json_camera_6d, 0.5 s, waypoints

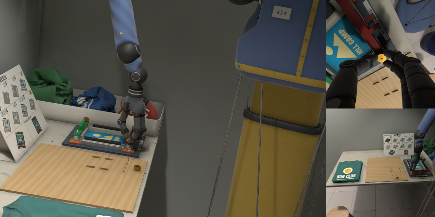R -138 116 2130, -14 95 28, 74 29 -61, 14, tips 0 -19 176, 15 17 178, -15 18 177. Camera 803, 15 -95 -28
{"arm": {"position": [-0.138, 0.116, 2.130], "rotation": [0.661, -0.117, 0.741, 0.736, 0.292, -0.611], "gripper": 0.014, "thumb": [0.000, -0.019, 0.176], "index": [0.015, 0.017, 0.178], "middle": [-0.015, 0.018, 0.177]}}

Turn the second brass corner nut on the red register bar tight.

{"arm": {"position": [-0.136, 0.116, 2.130], "rotation": [0.981, 0.174, -0.081, -0.125, 0.261, -0.957], "gripper": 0.000, "thumb": [0.000, -0.008, 0.172], "index": [0.015, 0.009, 0.175], "middle": [-0.015, 0.011, 0.175]}}
